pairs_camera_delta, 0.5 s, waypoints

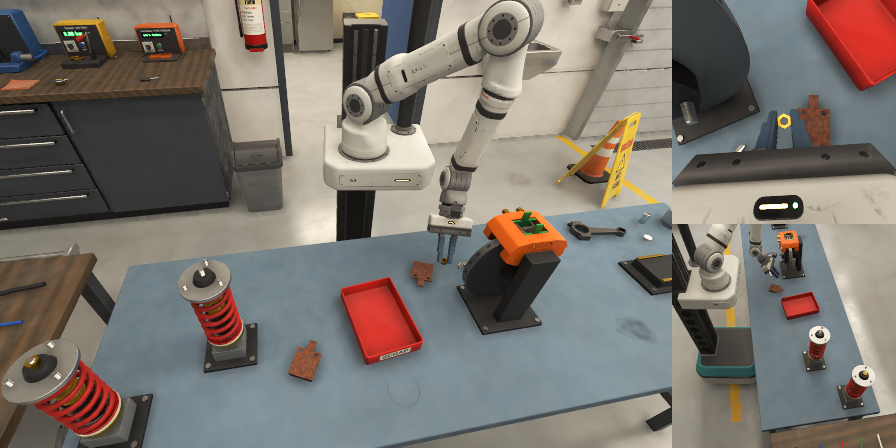R 308 98 942, -9 99 14, -99 -10 11, 16. Base. Camera 1528, 1 -74 -67

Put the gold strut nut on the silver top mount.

position x=-138 y=-26 z=-141 rotation rx=-0.3 ry=+16.5 rz=+14.9 grip=-16 | base forward=+0 left=+0 turn_left=+0.0
